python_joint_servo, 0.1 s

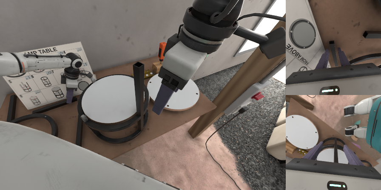R joints 122 16 -93 106 -62 79 16, 347 27 920, 5 14 -99, -95 30 -1, 90. L joints 86 64 -115 72 81 -88 -32, 372 591 641, -37 34 -87, -68 -73 1, 37. Torso joints 196. Base. Head 20 50. Camera 143 26 1160, 61 22 -77, 34 -94 0
right.servo_j([2.124, 0.286, -1.623, 1.856, -1.080, 1.382, 0.281])
right.gripper.move(0.090)
left.servo_j([1.502, 1.124, -2.006, 1.258, 1.406, -1.528, -0.563])
left.gripper.move(0.037)
torso.move(0.196)
base.move(0.000, 0.000, 0.000)
head.move(0.347, 0.871)

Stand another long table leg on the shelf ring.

left.servo_j([1.478, 1.117, -2.006, 1.246, 1.406, -1.503, -0.561])
